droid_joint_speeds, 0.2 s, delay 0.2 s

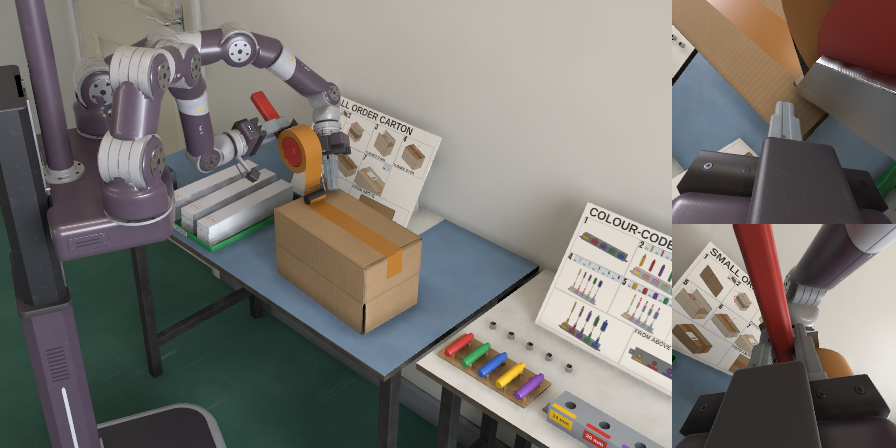R joints -54 28 66 73 36 -80 -63, 464 144 1088, 95 32 0, 18 -54 83, 26. L joints -1 71 8 55 -136 -65 23, 557 38 964, -15 -63 -76, -77 56 -31, 0. Torso joints 826. Base. Camera -119 -1647 2014, 32 78 -54, 93 -37 0

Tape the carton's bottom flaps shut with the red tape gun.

[-0.23, 0.31, -0.19, -0.25, 0.27, 0.03, -0.36, 1.00, 0.00, 0.00, 0.00, 0.00, 0.00, 0.00, 0.00, 1.00, 0.000, 0.000, 0.000, 0.00]
